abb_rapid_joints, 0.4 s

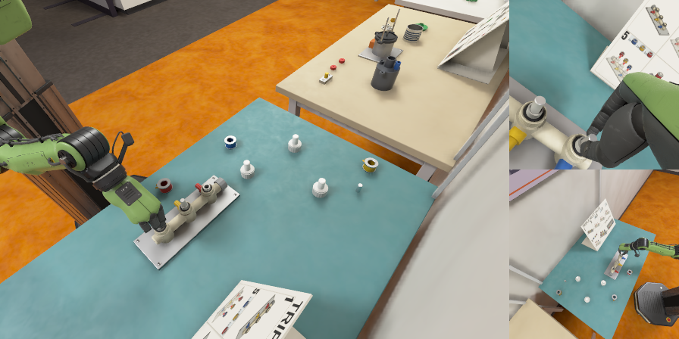R joints 19 15 91 -76 22, 582 -292 85, 0 -1 -100, 92 -39 1, 1, tips 16 34 124, 16 56 126, 7 45 63, -10 43 56. Torso joints 814. Base. Camera 900 -521 641, -19 60 -77, 97 25 -4
MoveAbsJ [18.9,14.8,91.4,-75.9,22.4], vmax, fine, tool0;
g_MoveTo 1.4;
Set_thumb [16.1,34.3,124.2];
Set_index [16.0,56.0,125.8];
Set_middle [6.7,45.4,62.5];
Set_ring [-10.0,43.2,56.1];
Set_torso [814.4];
Set_base [0.0,0.0,0.0];

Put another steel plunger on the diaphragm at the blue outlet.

MoveAbsJ [18.8,14.7,91.4,-75.8,22.4], vmax, fine, tool0;
g_MoveTo 4.3;
Set_thumb [15.9,31.9,124.1];
Set_index [15.9,58.5,125.9];
Set_middle [6.7,45.4,62.3];
Set_ring [-10.0,43.3,56.1];
